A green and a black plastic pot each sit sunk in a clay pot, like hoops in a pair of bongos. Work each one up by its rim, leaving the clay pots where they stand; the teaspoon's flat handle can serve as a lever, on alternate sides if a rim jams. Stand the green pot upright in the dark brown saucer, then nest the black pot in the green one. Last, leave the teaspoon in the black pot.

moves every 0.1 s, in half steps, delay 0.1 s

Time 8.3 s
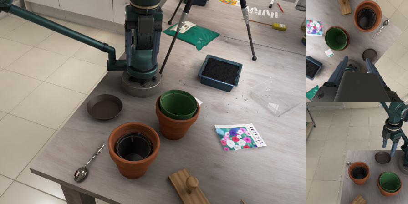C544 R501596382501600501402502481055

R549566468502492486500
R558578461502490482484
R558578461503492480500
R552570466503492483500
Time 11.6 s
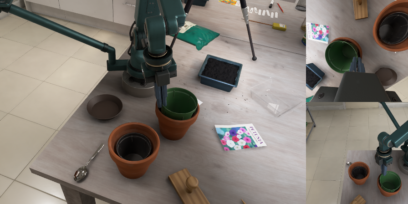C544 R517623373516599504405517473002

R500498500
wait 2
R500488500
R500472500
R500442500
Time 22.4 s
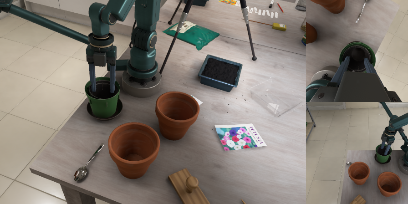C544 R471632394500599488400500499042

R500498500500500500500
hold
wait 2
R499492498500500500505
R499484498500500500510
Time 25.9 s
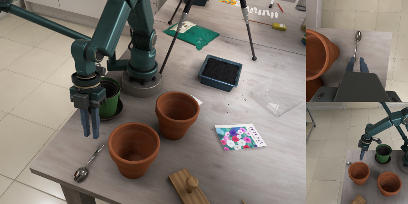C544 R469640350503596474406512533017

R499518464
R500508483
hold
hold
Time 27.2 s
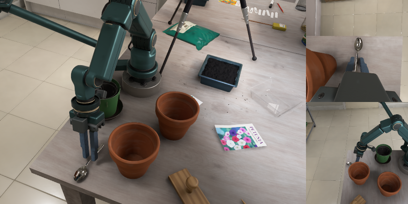C544 R469651344503596471408514536017

hold
hold
R500500500500500500483
hold
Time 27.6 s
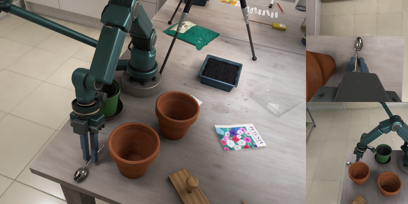C544 R469652344503596471408514536016

hold
hold
R500496500
R500490500
R500480500
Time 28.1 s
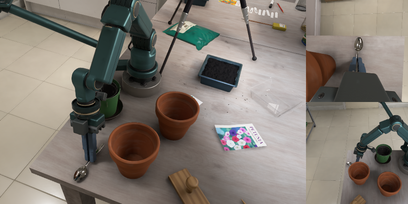C544 R469652344503596471408514536005

R500468500
R500462500
R500466500
R500476500
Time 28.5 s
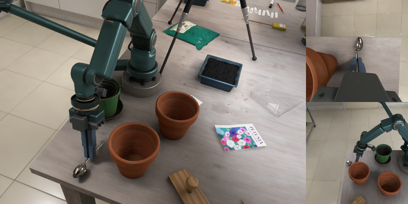C544 R469647343503596471408514536005

hold
hold
hold
hold
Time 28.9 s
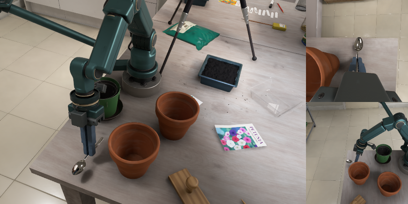C544 R469645344503596471408514536005

R501492509504498499500
R501482522512496499500
R499466544520490498500
R501452563529486496500
R500442576537482496500
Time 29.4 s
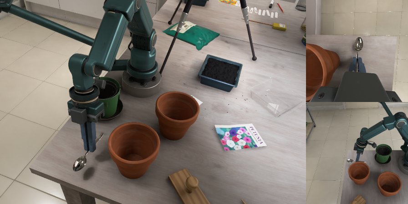C544 R469641348505597478407512533005

R502436582541480496500
R501436585543478494500
R501436585543478494500
R501436585543478494500
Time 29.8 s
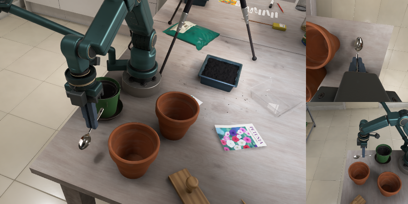C544 R469630362509600501403508524005

R501436585544478496500
R501436585544478496500
R501436585543478494500
R501440585543480494500
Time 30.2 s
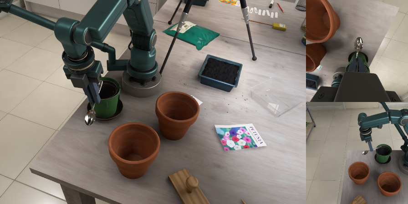C544 R469619376509596527401506513005

R501446585541480496500
R502464587542480497500
R503490584541480496500
R501534570537482496500
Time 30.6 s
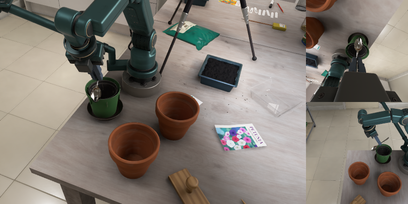C544 R470611390507587550400506503005

R501570553527486496500
R500588532516492498500
R500588517
R501578504
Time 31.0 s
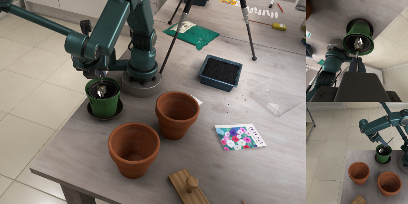C544 R470622399504578563400508497005

R501568502
R500554500
R500540500
hold
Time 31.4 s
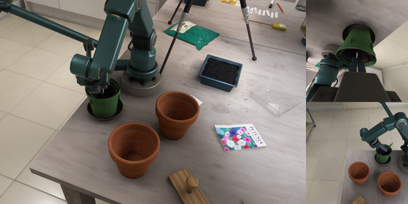C544 R470633399504578563400508496005

R500510500500500500510
hold
R500502500
hold
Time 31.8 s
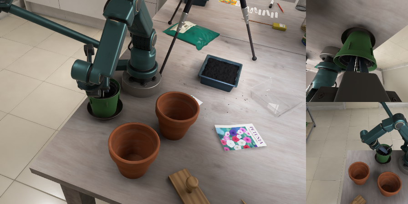C544 R470635399504577563400508496015

hold
hold
R499490496499500498503
R499476488
R499452478
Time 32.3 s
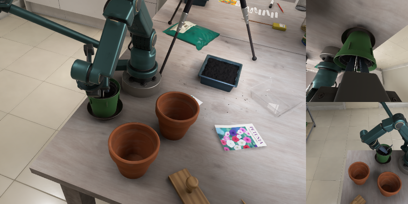C544 R470634399505578563400509496018

R500432468500500500538
R498416462
R498414462501500502533
R498428470
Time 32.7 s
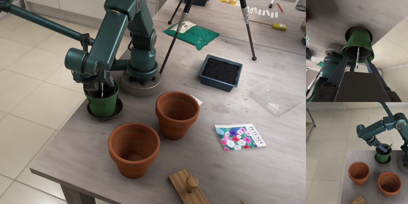C544 R469621393504578563400508497080

R499450478
R499472488
hold
hold
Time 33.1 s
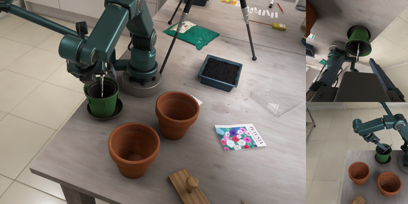C544 R469615390504578563400508496080

hold
hold
hold
hold
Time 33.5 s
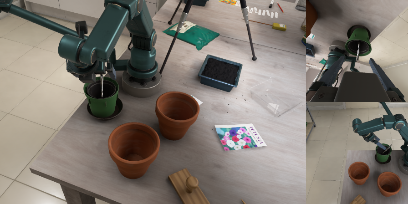C544 R469615390504578563400508496080

hold
hold
hold
hold
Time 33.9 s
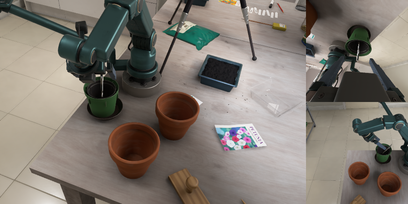C544 R469615390504578563400508496080

done
